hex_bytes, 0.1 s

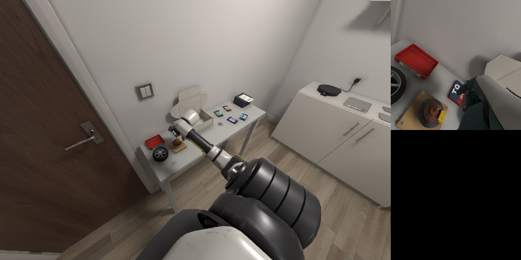R -97 605 560, 0 100 0, -61 0 80, 52, tips 15 3 125, 15 95 126, 7 43 74, -10 40 66, -22 39 59. Base. Head -48 45. Camera 708, 0 71 71, 100 -1 0

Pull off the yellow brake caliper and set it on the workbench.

7FD80183180080080097D8018368008007DD801800800800800800800800800800800800800800800
